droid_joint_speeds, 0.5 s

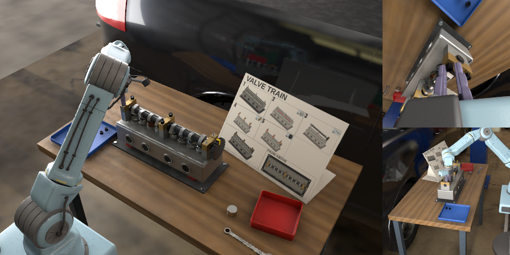R joints 7 40 45 89 -53 76 -114, 573 198 193, 1 -1 -100, 66 75 0, 15. Torso joints 493. Base. Camera -224 -666 1030, 63 44 -64, 57 -82 0

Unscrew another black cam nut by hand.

[-0.01, -0.02, -0.03, 0.02, 0.04, -0.02, 0.17, 0.71, 0.000, 0.000, 0.000, 0.000]
